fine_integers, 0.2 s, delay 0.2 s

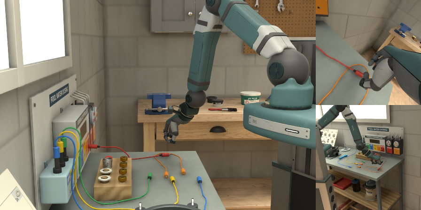R 142 -505 58, 25 -6 -97, -22 -98 0, 13, tips 18 27 106, 18 67 108, 6 43 74. Base. Camera 929 741 463, -50 -85 -17, -86 51 0
14214,-50457,5780,30655,-3391,4014,1293,1759,2728,10606,1755,6722,10775,639,4320,7384,0,0,0

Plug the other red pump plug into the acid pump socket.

15015,-51198,627,30495,-3810,4534,1296,1792,2693,10665,1685,6771,10791,640,4322,7397,6,0,5
